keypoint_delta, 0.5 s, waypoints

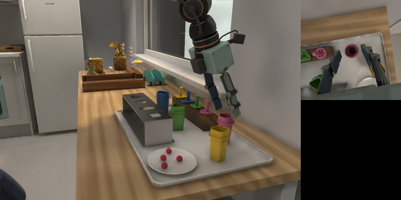R 206 205 618, 36 92 14, 39 -1 -92, 62. Camera 323, 0 29 96, 100 1 0

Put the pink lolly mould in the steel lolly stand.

R506516502509499477489499525
